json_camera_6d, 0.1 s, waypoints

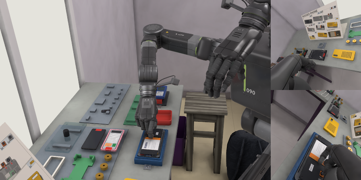R 68 160 1080, 14 89 43, -22 45 -86, 28, tips 16 18 107, 16 78 109, 7 44 65, -10 40 58, -22 41 53. L 220 -18 712, 7 89 45, 84 -30 46, 96, tips 15 12 123, 21 -106 124, 4 -106 125, -13 -107 122, -28 -104 102. Base. Camera 660, -7 -89 -45
{"right": {"position": [0.068, 0.160, 1.080], "rotation": [0.964, -0.030, -0.262, -0.221, 0.453, -0.864], "gripper": 0.028, "thumb": [0.016, 0.018, 0.107], "index": [0.016, 0.078, 0.109], "middle": [0.007, 0.044, 0.065], "ring": [-0.010, 0.040, 0.058], "little": [-0.022, 0.041, 0.053]}, "left": {"position": [0.220, -0.018, 0.712], "rotation": [-0.544, -0.340, 0.767, 0.836, -0.298, 0.460], "gripper": 0.096, "thumb": [0.015, 0.012, 0.123], "index": [0.021, -0.106, 0.124], "middle": [0.004, -0.106, 0.125], "ring": [-0.013, -0.107, 0.122], "little": [-0.028, -0.104, 0.102]}, "base": [0.000, 0.000, 0.000]}

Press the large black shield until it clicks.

{"right": {"position": [0.067, 0.157, 1.079], "rotation": [0.965, -0.025, -0.260, -0.222, 0.446, -0.867], "gripper": 0.014, "thumb": [0.016, 0.026, 0.105], "index": [0.017, 0.070, 0.106], "middle": [0.007, 0.044, 0.063], "ring": [-0.010, 0.041, 0.056], "little": [-0.021, 0.041, 0.052]}, "left": {"position": [0.221, -0.017, 0.712], "rotation": [-0.544, -0.341, 0.767, 0.836, -0.298, 0.461], "gripper": 0.096, "thumb": [0.015, 0.012, 0.123], "index": [0.021, -0.106, 0.124], "middle": [0.004, -0.106, 0.125], "ring": [-0.013, -0.107, 0.122], "little": [-0.028, -0.104, 0.102]}, "base": [0.000, 0.000, 0.000]}
